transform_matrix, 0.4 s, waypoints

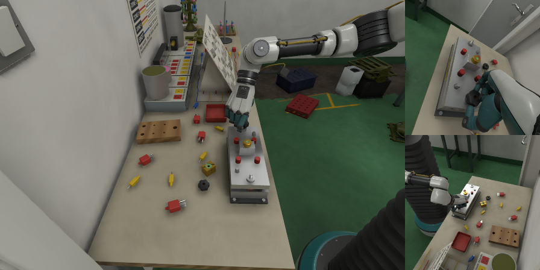R 412 -490 83, 0 0 -100, 66 75 0, 18, tips 17 24 106, 17 71 108, 6 44 74, -10 40 66, -21 39 60. Base. Camera 701 2 550, -21 -71 -67, -95 32 -4
matrix: -0.750 0.661 -0.001 0.412 0.661 0.750 -0.004 -0.490 -0.002 -0.004 -1.000 0.083; gripper: 0.018; thumb: 0.017 0.024 0.106; index: 0.017 0.071 0.108; middle: 0.006 0.044 0.074; ring: -0.010 0.040 0.066; little: -0.021 0.039 0.060
base: 0.000 0.000 0.000

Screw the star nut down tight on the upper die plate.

matrix: -0.971 0.239 0.001 0.413 0.239 0.971 -0.001 -0.488 -0.002 -0.001 -1.000 0.083; gripper: 0.016; thumb: 0.017 0.026 0.106; index: 0.017 0.070 0.107; middle: 0.006 0.044 0.073; ring: -0.010 0.040 0.065
